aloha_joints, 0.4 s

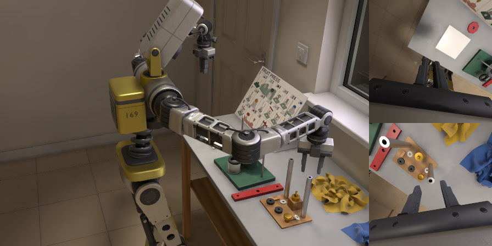R joints 84 63 -78 77 -94 96 -44, 485 -433 228, 0 0 -100, 84 -55 0, 42. L joints 97 73 -75 113 -79 109 61, 370 335 322, 0 0 -100, 33 -94 0, 12. Torso joints 464. Base. Camera -305 -1435 1074, 27 83 -48, 95 -31 -1
[1.692, 1.274, -1.316, 1.966, -1.386, 1.898, 1.067, 0.11, 1.473, 1.102, -1.359, 1.338, -1.639, 1.682, -0.763, 0.38, 0.464, 0.000, 0.000, 0.000]

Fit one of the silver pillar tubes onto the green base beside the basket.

[1.692, 1.272, -1.316, 1.965, -1.386, 1.898, 1.067, 0.11, 1.454, 1.100, -1.363, 1.342, -1.644, 1.659, -0.756, 0.38, 0.464, 0.000, 0.000, 0.000]
